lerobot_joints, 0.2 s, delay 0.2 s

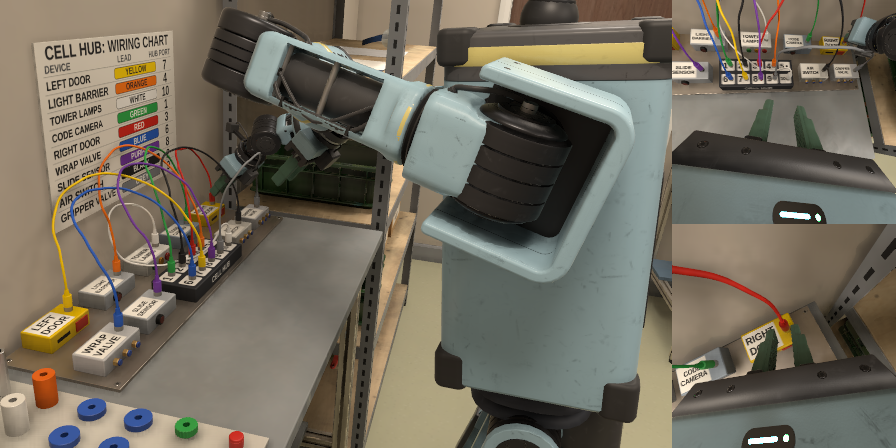R joints 83 27 -93 45 63 -38 38, 729 -320 81, 65 -5 -75, -8 -100 0, 20. L joints 110 -3 -105 101 59 -81 107, 434 -102 222, 65 -6 -75, -8 -100 1, 30. Torso joints 519. Base. Camera -64 846 546, 35 -86 -36, -91 -40 6
{"right_j1.pos": 82.8, "right_j2.pos": 26.7, "right_j3.pos": -93.5, "right_j4.pos": 44.6, "right_j5.pos": 63.2, "right_j6.pos": -38.2, "right_j7.pos": 37.6, "right_grip.pos": 19, "left_j1.pos": 109.8, "left_j2.pos": -3.1, "left_j3.pos": -104.9, "left_j4.pos": 101.5, "left_j5.pos": 58.6, "left_j6.pos": -80.8, "left_j7.pos": 106.9, "left_grip.pos": 28, "t1.pos": 519.1, "forward.pos": 0.0, "left.pos": 0.0, "turn_left.pos": 0.0}

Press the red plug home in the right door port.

{"right_j1.pos": 92.7, "right_j2.pos": 37.5, "right_j3.pos": -93.4, "right_j4.pos": 65.8, "right_j5.pos": 61.6, "right_j6.pos": -51.0, "right_j7.pos": 44.2, "right_grip.pos": 29, "left_j1.pos": 109.7, "left_j2.pos": -3.2, "left_j3.pos": -104.9, "left_j4.pos": 101.3, "left_j5.pos": 58.6, "left_j6.pos": -80.8, "left_j7.pos": 106.9, "left_grip.pos": 28, "t1.pos": 519.2, "forward.pos": -0.1, "left.pos": 0.0, "turn_left.pos": 0.0}
